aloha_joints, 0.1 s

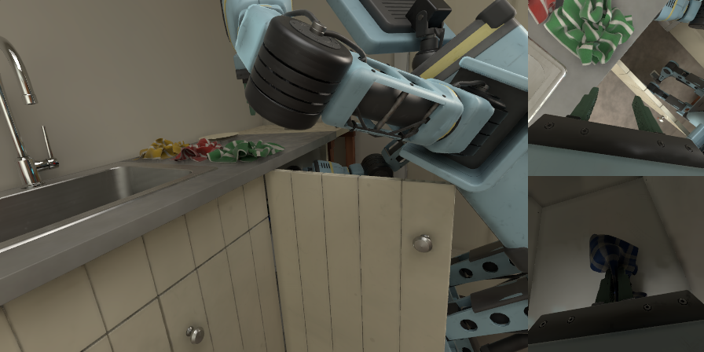R joints 79 -3 -36 57 -2 -60 37, 739 -61 610, 67 1 -74, 0 -100 -1, 8. L joints 156 62 -80 108 -61 103 172, 449 288 1046, 14 -23 -96, -88 -47 -1, 61. Torso joints 255. Base. Camera 89 828 1064, 57 -78 -26, -82 -56 -12
[2.728, 1.085, -1.405, 1.879, -1.071, 1.803, 3.006, 0.55, 1.377, -0.060, -0.621, 1.002, -0.041, -1.046, 0.648, 0.07, 0.255, 0.000, 0.000, 0.000]

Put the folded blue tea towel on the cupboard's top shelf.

[2.727, 1.086, -1.405, 1.878, -1.072, 1.803, 3.005, 0.55, 1.378, -0.061, -0.621, 1.000, -0.043, -1.047, 0.648, 0.05, 0.255, 0.001, 0.001, 0.000]
